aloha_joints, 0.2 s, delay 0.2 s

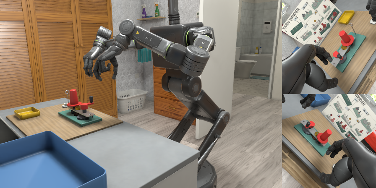R joints 82 41 -66 115 -122 84 -131, 498 -107 189, 0 0 -100, 94 34 0, 50, tips 15 14 124, 24 79 125, 6 79 125, -10 40 67, -21 39 60. L joints 77 34 -57 105 54 -87 39, 539 99 198, 0 0 -100, -94 35 0, 44, tips 15 -17 124, 24 -76 125, 6 -76 125, -10 -40 66, -21 -39 60. Torso joints 229. Base. Camera 1007 983 361, -58 -78 -24, -80 60 -3
[1.339, 0.588, -0.989, 1.840, 0.951, -1.523, 0.687, 0.46, 0.015, -0.017, 0.124, 0.024, -0.076, 0.125, 0.006, -0.076, 0.125, -0.010, -0.040, 0.066, -0.021, -0.039, 0.060, 1.431, 0.711, -1.157, 2.011, -2.128, 1.460, -2.285, 0.52, 0.015, 0.014, 0.124, 0.024, 0.079, 0.125, 0.006, 0.079, 0.125, -0.010, 0.040, 0.067, -0.021, 0.039, 0.060, 0.229, 0.000, 0.000, 0.000]

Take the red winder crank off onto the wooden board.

[1.338, 0.592, -0.987, 1.847, 0.952, -1.525, 0.689, 0.46, 0.015, -0.016, 0.124, 0.024, -0.076, 0.125, 0.006, -0.076, 0.125, -0.011, -0.040, 0.066, -0.021, -0.039, 0.060, 1.433, 0.710, -1.158, 2.017, -2.130, 1.464, -2.280, 0.52, 0.015, 0.014, 0.124, 0.023, 0.079, 0.125, 0.006, 0.079, 0.125, -0.010, 0.040, 0.066, -0.021, 0.039, 0.060, 0.229, 0.075, -0.054, 0.067]
